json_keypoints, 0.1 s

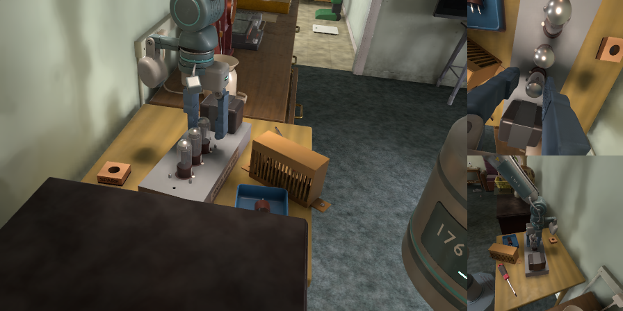R 440 -449 100, -1 0 -100, 76 -65 0, 45. Base. Camera 672 227 519, -36 -75 -56, -92 39 7
{"arm": {"points": [440.8, -448.7, 219.6, 415.4, -427.8, 99.8, 465.1, -469.8, 99.5]}, "base": [0.0, 0.0, 0.000]}

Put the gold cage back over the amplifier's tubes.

{"arm": {"points": [443.4, -451.1, 253.0, 417.9, -430.1, 133.2, 467.7, -472.1, 132.9]}}
